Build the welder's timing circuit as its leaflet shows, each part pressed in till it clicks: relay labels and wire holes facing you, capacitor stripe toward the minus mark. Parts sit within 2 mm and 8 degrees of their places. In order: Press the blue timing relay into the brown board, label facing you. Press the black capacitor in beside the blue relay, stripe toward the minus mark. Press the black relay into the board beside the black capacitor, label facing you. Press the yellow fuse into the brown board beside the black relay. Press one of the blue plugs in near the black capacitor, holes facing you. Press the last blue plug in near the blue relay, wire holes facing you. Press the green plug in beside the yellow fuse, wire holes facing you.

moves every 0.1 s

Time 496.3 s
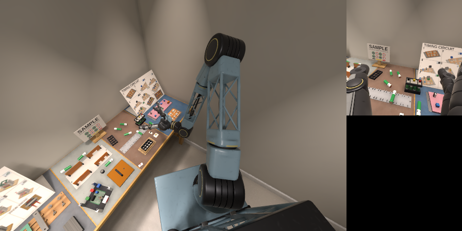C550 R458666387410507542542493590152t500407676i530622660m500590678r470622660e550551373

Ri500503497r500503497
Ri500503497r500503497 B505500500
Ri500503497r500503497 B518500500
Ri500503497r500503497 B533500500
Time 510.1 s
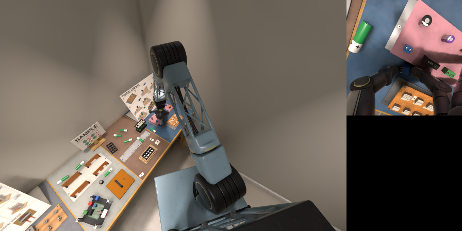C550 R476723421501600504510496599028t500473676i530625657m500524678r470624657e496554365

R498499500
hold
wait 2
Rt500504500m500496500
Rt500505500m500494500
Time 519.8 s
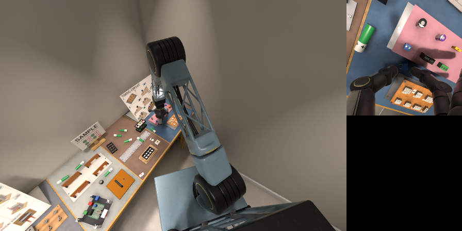C550 R476718420501600508512492599027t500473676i530625657m500524678r470625657e494550360

R500509500
R500509500
R500508500
R500505500
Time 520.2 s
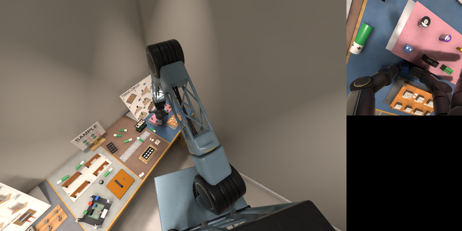C550 R476722420501600508512492599027t500473676i530625657m500524678r470625657e493552362

hold
hold
hold
Rt500504500m500496500
R500501500t500503499m500496499r500499501
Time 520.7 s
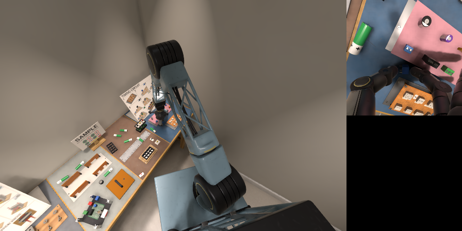C550 R476722420501600508512491599025t500475676i530625657m500522678r470625657e493553362

Rt500506498i500497503m500492497r500495504
Rt500502500i500500499m500499500r500500499
Rt500502500i500499500m500498500r500500499
Rt500503499i500498502m500495499r500498502
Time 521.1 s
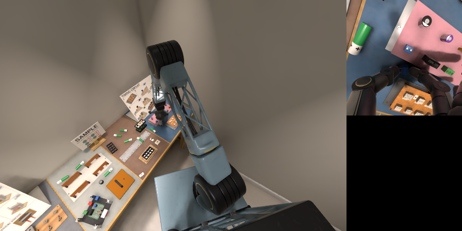C550 R476723420501600508512492599019t500477675i530623658m500520677r470623658e493553362

Rt500507498i500493506m500489497r500495504
Rr500492506
Ri500492506m500493498r500492506
Rt500503499i500492506m500497499r500492505
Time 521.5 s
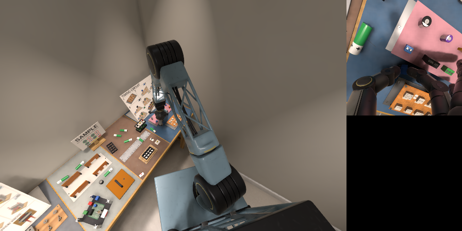C550 R476722420501600508512492599013t500479675i530615665m500515676r470615664e493553362

Rt500502500i500492505m500499500r500493505
Rt500501500i500492505m500500501r500494504
Ri500496503
Rt500501500i500499501r500498502
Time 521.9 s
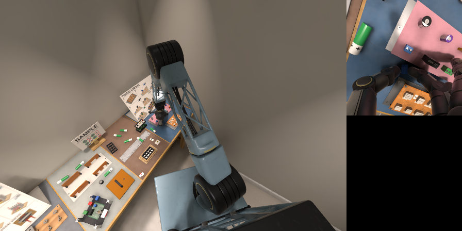C550 R476722420501600508512492599016t500479675i530608670m500518678r470608669e493553362

Ri500502499m500499499r500501500
Ri500503498r500502499
Rt500501500i500501499r500501499
Rt500501500i500499501m500500501r500499500
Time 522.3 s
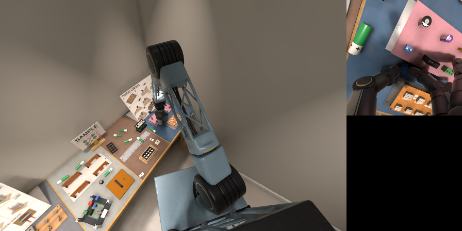C550 R476723420501600508512492599016t500479675i530609669m500518677r470609668e493553362

Rt500499500i500515488m500500501r500515489
Rt500501500i500512491m500498499r500513491
Ri500508494m500496498r500507495
Ri500499501
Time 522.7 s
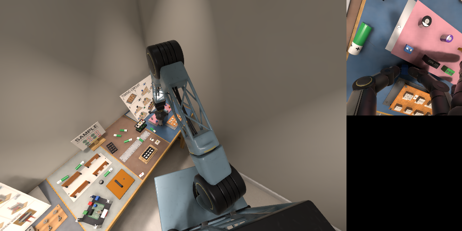C550 R476723420501600508512492599017t500478676i530620661m500518677r470620661e493553362

Ri500496503r500497502
R500500499i500497502m500498500r500497502
R500500497i500498502
R500500492500501499500
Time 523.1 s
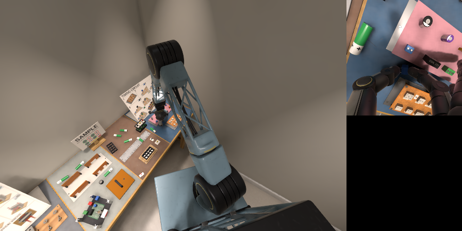C550 R476722420501600508513491599016t500478676i530617663m500518678r470616663e493553362

R499500487500502499500
R499500484500504500500i500502498r500499501
R499500483500505500500
R501500482500508500500t500502499
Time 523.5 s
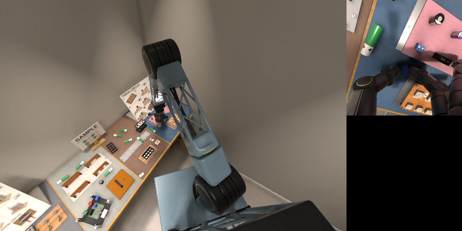C550 R475723413502600508518491598016t500479676i530615665m500518678r470616664e490551359

R501500481500511500500t500502500
R503500481500512500500
R504500481500511499500t500501500i500505496r500501499
R505500481500510499500m500499500
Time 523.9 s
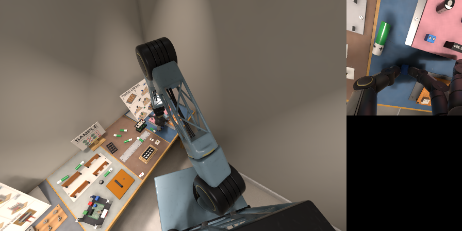C550 R476722405504600508534491594015t500479676i530616665m500518678r470616664e487549354

R504500483500508500500i500506495r500502498
R505500487500505500500r500503498
R504500491499503500500m500499500r500503498
R502501494t500499500i500504497r500503498
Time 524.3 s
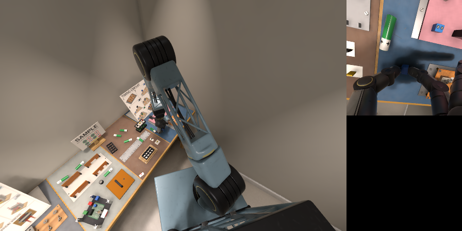C550 R478722400504600508541491591015t500479676i530618663m500518678r470619662e486547352

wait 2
Ri500502498r500501499
Rt500501500
R500500500m500500499
Rt500501500i500499501m500501500r500500501
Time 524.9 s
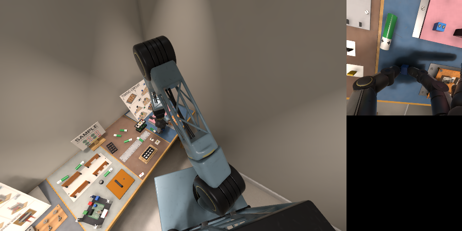C550 R478723400504600507541492591016t500478676i530622659m500518678r470621660e486547352

Rt500499500i500499501
Rt500498500
Rm500501500
Rt500497500m500502500
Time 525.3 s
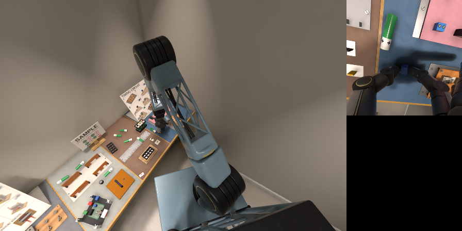C550 R478723400504600507541492591018t500477676i530621660m500519678r470620661e486547352

Rt500495500m500506500
Rt500495500i500502499m500507500r500502498
Ri500502498r500503497
Ri500502498r500504497
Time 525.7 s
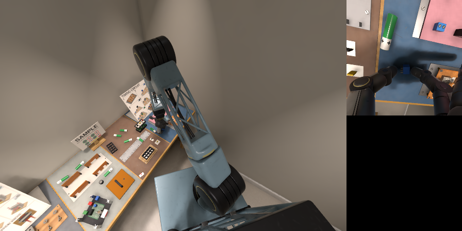C550 R478723400504600507541492591030t500472676i530622659m500526678r470622659e486547352

Ri500502498m500501500
Ri500504496
R500497500
R500492500
R500487500501502500500i500503497
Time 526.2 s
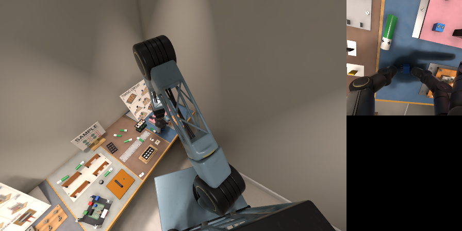C550 R478721400504600507541492591031t500472676i530621660m500526678r470624657e486546351

R500484500500505500500
R500484501499513498500
R500487502497525496500i500503497
R500492503494534494500
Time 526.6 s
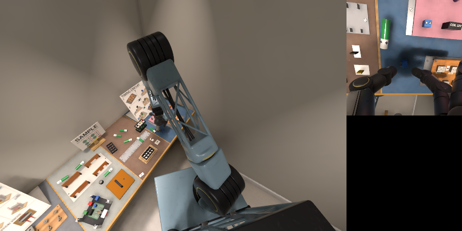C550 R478715400507600505557492581031t500472676i530620661m500526678r470624657e482543346

R500496504491540493500
R501498505488543494500i500503497
R501500505486545495500
R502501505484545497500i500503497
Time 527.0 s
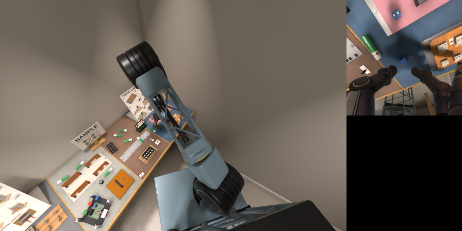C550 R479714401511598484593495535031t500472676i530618662m500526678r470624657e474551347

R502502505483544500500i500506494
R503504505484542502500
R504506504485538504500
R503507502489530505500
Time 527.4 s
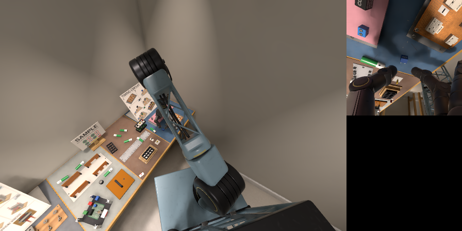C550 R479715402496593463599498483031t500472676i530619662m500526678r470624657e480560359

R503507502493520505500
R502505500496511503500
R501503500
hold
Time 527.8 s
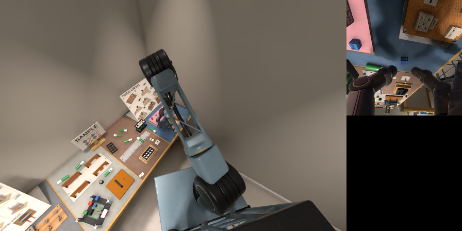C550 R479717402481588457591500459031t500472676i530619662m500526678r470624657e485563365

R500500500
hold
R500501500
R501503500
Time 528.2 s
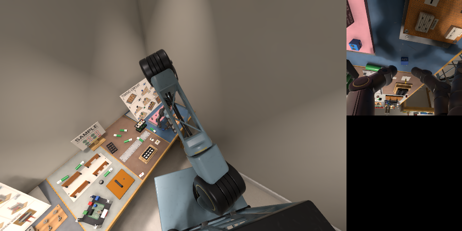C550 R479717403481588457591500459031t500472676i530619662m500526678r470624657e485563365

R501505501501499500500
R501506502
R500506501501499501500
R501506501
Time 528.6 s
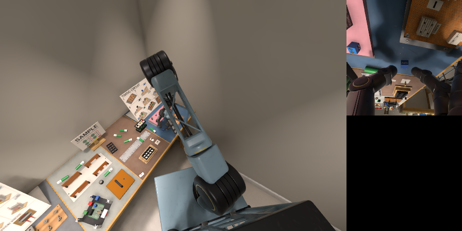C550 R480720403481589458592501460031t500472676i530619662m500526678r470624657e485565366

R501506501
R500506500
R500506500
R500505500
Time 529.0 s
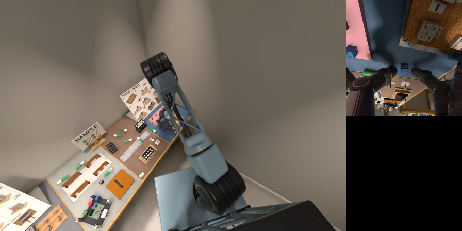C550 R480722403481589458592501460031t500472676i530619662m500526678r470624657e485566367

R500504500
R500504500500499500500
R500503500
R500500500500500500500
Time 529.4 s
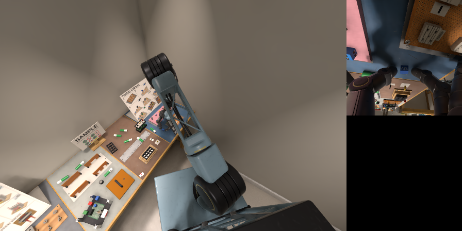C550 R480724403481589458592501461031t500472676i530619662m500526678r470624657e485568368

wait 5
Rm500499500
Rt500504500m500496500
Rt500505500m500495500
Rm500495500
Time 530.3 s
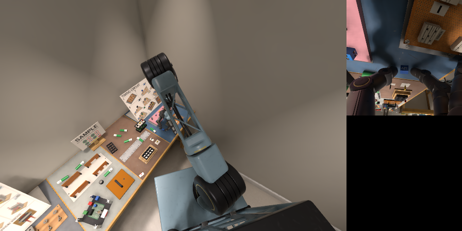C550 R480723403481589458592501461028t500473676i530619662m500524678r470624657e485567368

Rt500505500m500495500
Rt500505500m500495500
Rt500505500m500495500
Rt500505500m500495500
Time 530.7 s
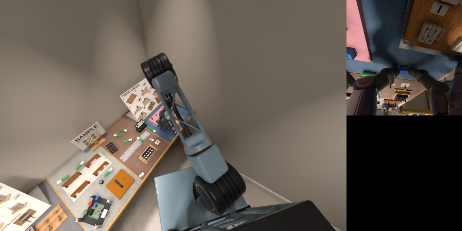C550 R480723403481589458592501461016t500479676i530619662m500518679r470624657e485567368

Rt500502499i500505495m500496498
Rt500504498i500503497m500492497r500497502
Rt500506497i500498501m500489495r500493506
R500501500t500504498i500495504m500493497r500493506
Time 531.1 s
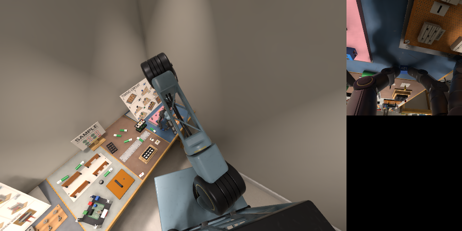C550 R480723403481589458592501461015t500479676i530615665m500517678r470620661e485567368

Rt500503499m500496498r500492506
R500501500m500495498r500492506
Rt500504499m500494498r500493505
Rt500505498i500499501m500492497r500492505
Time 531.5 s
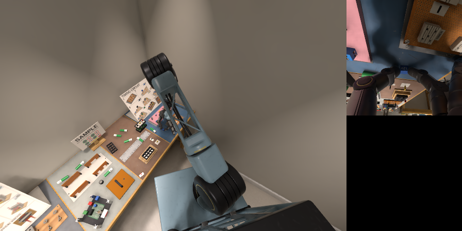C550 R480723403481589458592501461015t500479676i530613667m500518678r470611668e485568368

Rt500506498i500497502m500491497r500492505
Ri500496503m500490497r500492505
Rt500507498m500489496r500492504
Rr500494503
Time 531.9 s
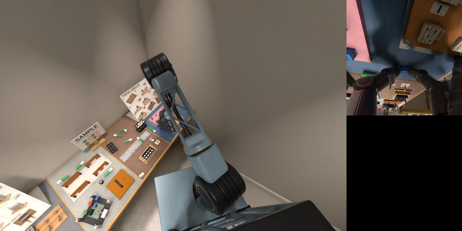C550 R480723403481589458592501461014t500479675i530612667m500517678r470601674e485568368

Ri500495503r500496502
Rr500495502
hold
Ri500494504
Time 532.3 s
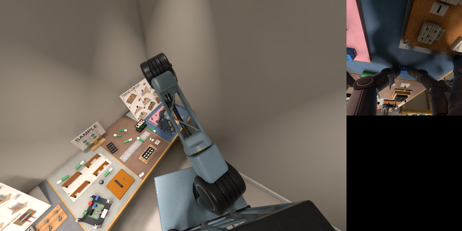C550 R480723403482589458592500461014t500479675i530611668m500517678r470596676e485568368

Ri500492505
R500500500500500500500
hold
hold
R500499500
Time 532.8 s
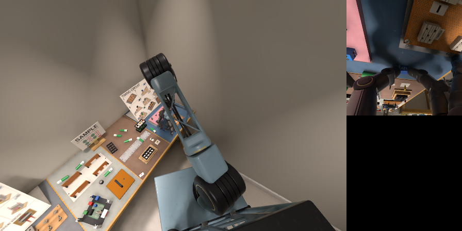C550 R480723403482589458592499461014t500480675i530608670m500517678r470595676e484568367

R500498500
R500496500i500494503
R501494500
R501492500i500495502m500490497r500499500
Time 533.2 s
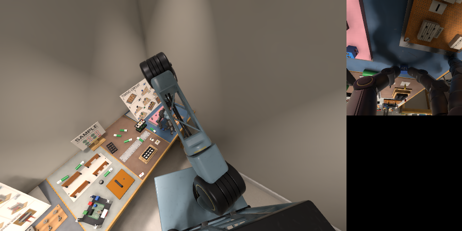C550 R480722403482589458592500461014t500480675i530602673m500517678r470595676e485566367

R500490500t500504499i500495502m500494498
R500492500500500501500t500503499i500498501m500496499r500505498
Ri500503498r500508496
Ri500506497r500509496
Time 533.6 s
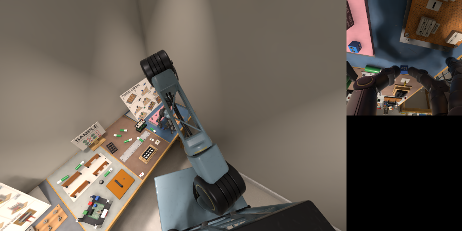C550 R480719403481589458592501461015t500479676i530599674m500518678r470598674e486564366

Rt500503499i500506497m500495498r500507496
hold
R500493500i500503498r500504498
R500484500
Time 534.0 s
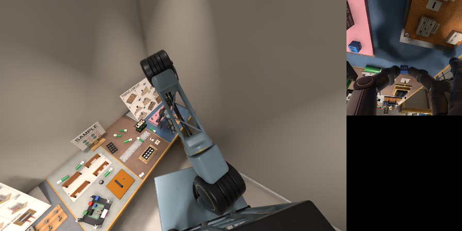C550 R480718403481589458592501461015t500479676i530605671m500518678r470605671e486563365

R500478500
R501479499
R500484504500499499500
R499489509501498499500
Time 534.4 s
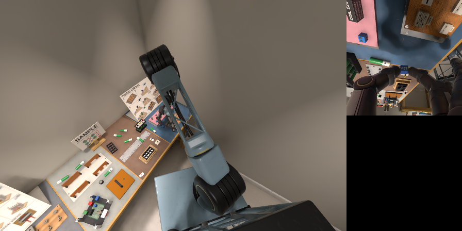C550 R480710403481589458592501460015t500479676i530607670m500518678r470607670e487558362

R497494518505494498500
R497497526510489497500
R496499532516480496500m500494498
R496500535522471496500t500504499i500499501m500493498r500499501
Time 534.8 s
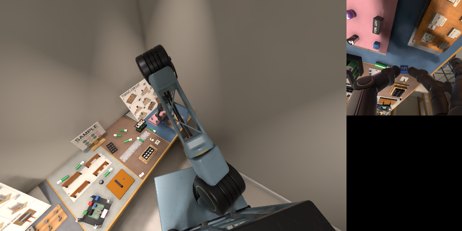C550 R479708414491594468597501476015t500479676i530607670m500518678r470607670e483557359

R496499537525463498500i500497502m500492497r500496502
R497499538525458501500t500505498i500494504m500491497r500494503
R498500539520455504500t500506498i500493504m500490496r500494503
R498500540514455504500t500507498i500494503m500489496r500493503
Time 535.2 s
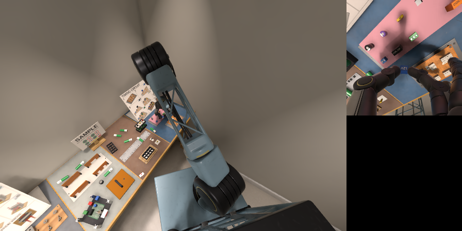C550 R478708430500600497594501533015t500479676i530602673m500517678r470602673e484553356

R498499533511464505500i500496502r500494503
R499500524511475507500i500496502r500495502
R500500517512483508500i500496502e531491510
R501500516512485508500e535492511
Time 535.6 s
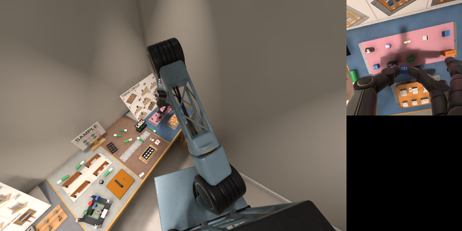C550 R477708441491599510573499568014t500480676i530597676m500517678r470596676e495551362

R500499515511486508500e543493514
R501499514510489509500e548495516
R501499512509493509500e548498516
R500500509507496508500
